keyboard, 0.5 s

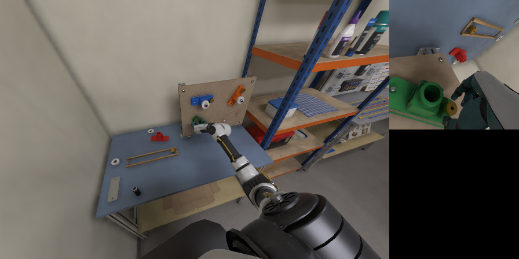R 13 532 664, -30 0 95, -79 56 -25, 19, tips 15 23 124, 15 71 126, 7 44 75, -10 40 66, -21 39 60. Base. Head -30 42. Camera 1544, 0 67 74, 100 0 0

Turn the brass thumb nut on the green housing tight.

> a1 w2 i6 l20
